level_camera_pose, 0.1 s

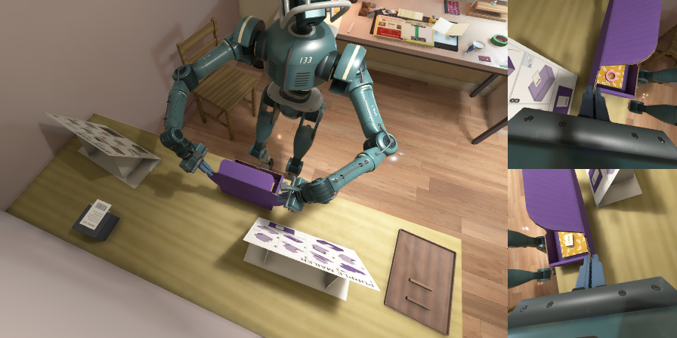R -191 819 403, 50 84 -23, -40 -2 -92, 2. L 84 818 292, -52 84 19, 35 1 94, 2. Base. Camera 1007, -2 89 45, 100 2 0
R452705351550584477460498408002 L521705323448584519535501594002 B500500500

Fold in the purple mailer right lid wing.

R453705353543583464439498421000 L522705325445583505511502599000
